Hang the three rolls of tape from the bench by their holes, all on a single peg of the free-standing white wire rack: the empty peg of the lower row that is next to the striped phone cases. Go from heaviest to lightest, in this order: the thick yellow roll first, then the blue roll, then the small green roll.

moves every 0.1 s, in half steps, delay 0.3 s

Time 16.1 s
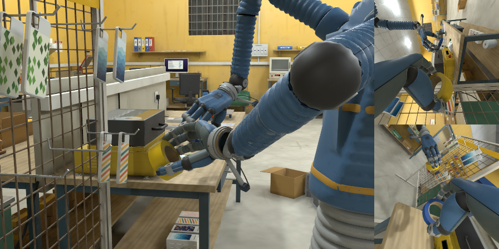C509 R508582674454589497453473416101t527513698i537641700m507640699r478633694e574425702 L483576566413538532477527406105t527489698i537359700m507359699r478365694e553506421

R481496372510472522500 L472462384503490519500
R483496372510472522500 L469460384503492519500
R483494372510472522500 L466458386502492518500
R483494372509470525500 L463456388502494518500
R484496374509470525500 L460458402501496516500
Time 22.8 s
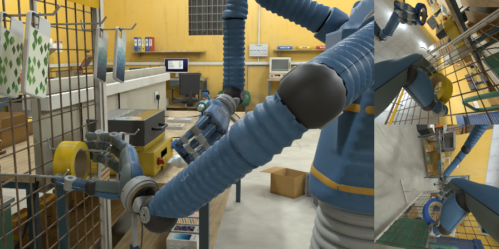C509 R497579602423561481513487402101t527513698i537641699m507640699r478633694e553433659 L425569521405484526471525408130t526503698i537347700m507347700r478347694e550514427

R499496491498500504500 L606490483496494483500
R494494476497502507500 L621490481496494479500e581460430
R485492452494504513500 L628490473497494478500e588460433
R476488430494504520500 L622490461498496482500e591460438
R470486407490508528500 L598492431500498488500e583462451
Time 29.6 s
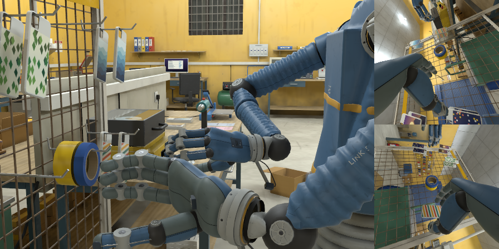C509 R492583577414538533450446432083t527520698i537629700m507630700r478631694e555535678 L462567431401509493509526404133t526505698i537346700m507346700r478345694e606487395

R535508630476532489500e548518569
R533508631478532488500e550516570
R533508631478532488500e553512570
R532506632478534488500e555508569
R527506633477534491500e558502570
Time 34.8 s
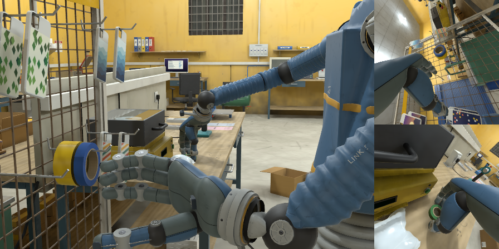C509 R500617756500600500464500593075t527524698i537626700m507626700r478627694e617519749 L462567431401510493510526404133t526505698i537346700m507346700r478345694e606487395

Ri500488500m500488500r500488500
Rt500511500i500488500m500488500r500488500
Rt500498500i500501500m500499500r500494500
Rt501510498i500495499m500498499
Rt502524494i500488497m500495497r500499500
Rt502534491i499481496m500491497
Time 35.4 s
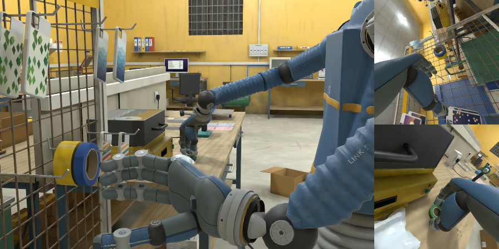C509 R500617756500600500464500593054t527533698i537614700m507614700r478614694e617519749 L462567431401509493510526404133t526505698i537346700m507346700r478345694e606487395

Rm500490497
R501486502t503532492i499479495m501487497r500497500
R503470501
R509446499
R518430495e512476511
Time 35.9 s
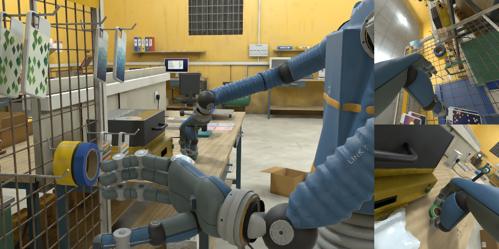C509 R500617756500600500464500593051t526537697i537614700m507615699r478610694e617519749 L462567431401509493510526404133t526505698i537346700m507346700r478345694e606487395

R529420490e523478514
R538422489e527472516
R536438489e522478512
R527456494
R517476496
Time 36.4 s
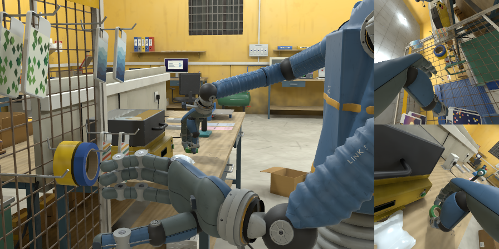C509 R502607755499600501465499594050t527537697i537612699m507614700r478607694e621515752 L462567431401509493510526404133t526505698i537346700m507346700r478345694e606487395

hold
hold
hold
hold
hold
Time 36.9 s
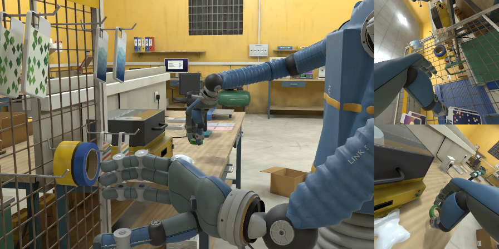C509 R508597753499600501464499593050t527537697i537612699m507614700r478607694e625510754 L462567431401509493510526404133t526505698i537346700m507346700r478345694e605487395

hold
R500494488502496499500
R496490472504492499500
R493484445508484502500
R493478423513478501500
R491472398516470502500e471514488
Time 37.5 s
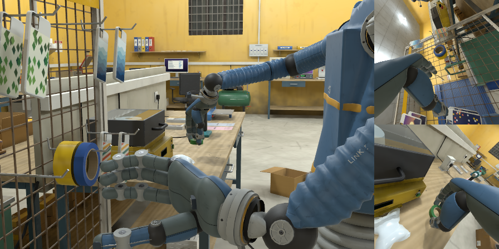C509 R507597752500600501463500593050t527537697i537612699m507614700r478607694e625510754 L462567431401509493510526404133t526505698i537346700m507346700r478345694e606487395

R489470381519466500500e461520485
R488470369519462500500e454522480
R489472366519460500500e447520477
R489470366520460501500e446520476
R492472367520460501500e444524472
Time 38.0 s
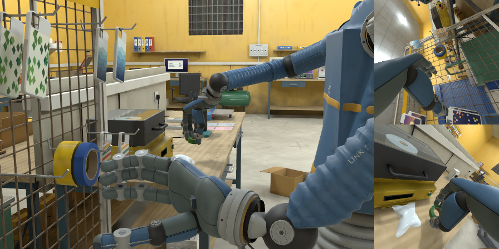C509 R505592733497599512446488583050t527537697i537612699m507614700r478607694e621512753 L462567431401509493510526404133t526505698i537346700m507346700r478345694e606487395

R491472365518460502500
R491472365518460502500
R491472365518460502500e429516461
R491474365518460502500e428520456
R492474367518462502500e429522453
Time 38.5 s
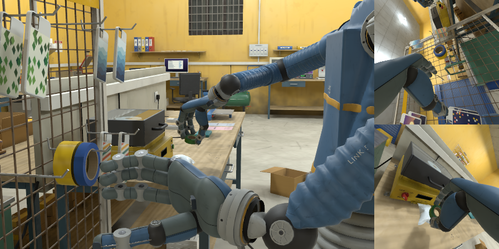C509 R501585701488595528423473557050t527537697i537612699m507614700r478607694e608517746 L462567431401510493510526404133t526505698i537346700m507346700r478345694e606487395

R493476368519462504500e428518452
R493476368519460504500e427514447
R493476368519460504500e428514444
R490474368519462504500e424506442
R490476368518462505500e426506438
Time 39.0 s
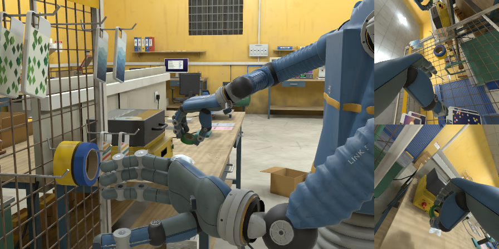C509 R498580675476590538412464531050t527537697i537612699m507614700r478607694e595520739 L462567431401510493510526404133t526505698i537346700m507346700r478345694e606487395

R490476368518462505500e428502437
R489476371519462507500e431500435
R489476371519462507500e433496434
R488478372519462507500e435492430
R488478372519462507500e437488429
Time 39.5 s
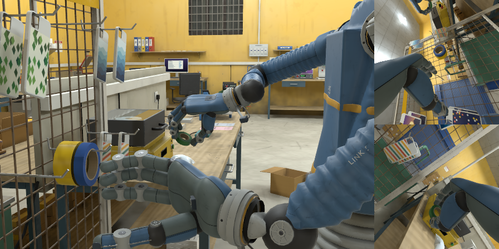C509 R495574645461582543409458498050t527537697i537612699m507614700r478607694e579522726 L462567431401510493510526404133t526505698i537346700m507346700r478345694e606487395

R488478372517464508500e440486427
R486476373517464508500t502531492m500486495e443484427
R485478371516464506500e446480425
R482476373517464508500e449478426
R482478373517466508500e451474425
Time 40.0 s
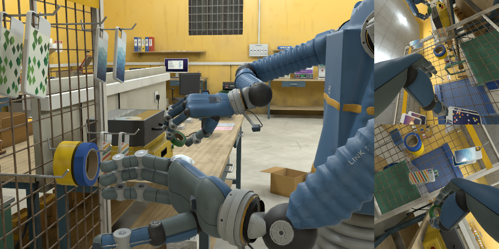C509 R491569616445572543417456466050t527537697i537612699m507614700r478607694e564521710 L462567431401510492510526404133t526505698i537346700m507346700r478345694e606487395

R480478374517466508500e454474422
R480478374517466508500e459474422
R478478376517466508500e461468423
R477478377517468508500e464466423
R474478376517468508500e467466421
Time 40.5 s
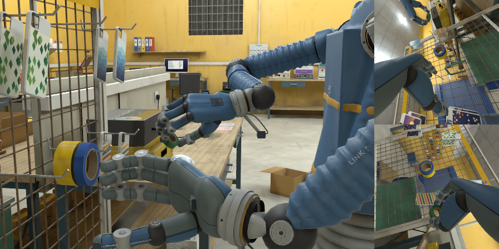C509 R485565588431562538431459440050t527537697i537612699m506614699r478607694e553516692 L462567431401510492510526404133t526505698i537346700m507346700r478345694e606487395

R472478377515468509500e472466420
R468478378515470509500e475466421
R466476379515470509500e478466419
R464478380517472508500e481466412
R462476379515472509500e485466414
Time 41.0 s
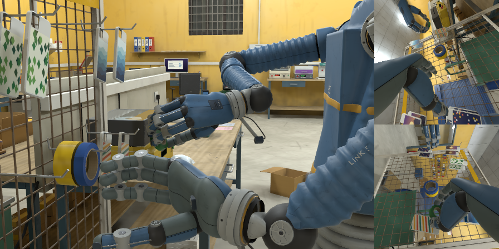C509 R477559556419550530450468419050t527537697i537612699m506614699r478607694e543507670 L462567431401510492510526404133t526505698i537346700m507346700r478345694e606487395

R458476381515474509500e489466409
R456476385515476509500e494474413
R456478400513480508500
R459480415510482508500
R463484440506486506500
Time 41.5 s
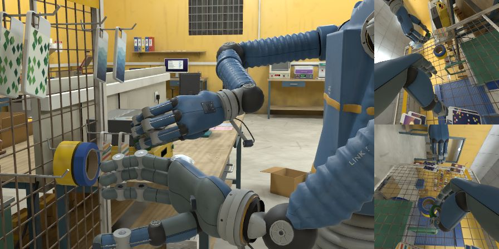C509 R469556531412542523465478409050t527537697i537612699m506614699r478607694e540500653 L462567431401510492510526404133t526505698i537346700m507346700r478345694e606487395

R471486464502490503500e502496470
R483490485
hold
R498496504
hold
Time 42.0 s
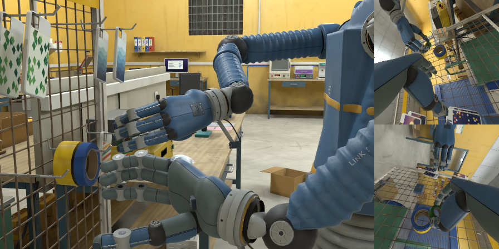C509 R460552515408536519474484405050t527537697i537612699m506614699r478607694e540495638 L462567431401510493510526404133t526505698i537346700m507346700r478345694e607486395

hold
R502496503500498500500
Rt501531492m501487496
R498498504
R489502505
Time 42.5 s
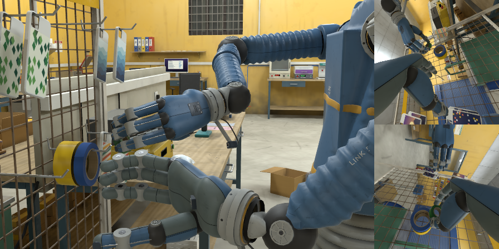C509 R459552515408536517476483404050t527537697i537612699m506614699r478607694e540495639 L462567431401509493510526404133t526505698i537346700m507346700r478345694e607487395

R481508508499498498500
R475510509
R473512510e503516501
R473510510499498498500
R477512508
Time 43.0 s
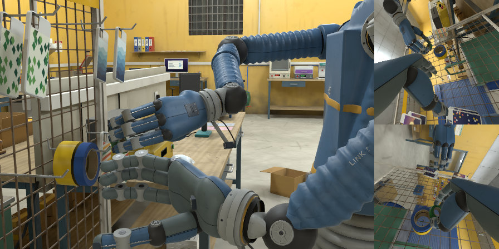C509 R457554515408537516477484404050t526537697i537612699m507614699r478607694e540495639 L462567431401510493510526404133t526505698i537346700m507346700r478345694e607487395

R478512507499498503500
R482514505501498509500
R483516507501500516500
R484516505503500522500
R487516506505500526500e510548475
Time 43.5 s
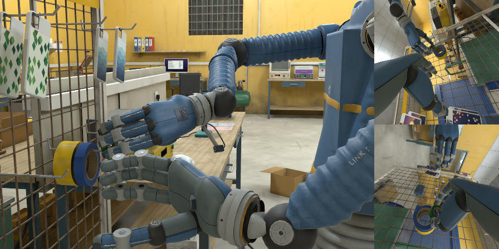C509 R450557517408536515478483404050t526537697i537612699m507614699r478607694e540498640 L462567431401510493510526404133t526505698i537346700m507346700r478345694e607486395

R489514505506500527500
R489514505506500527500
R489516505505500526500
R492520505505498526500
R495520503504498521500
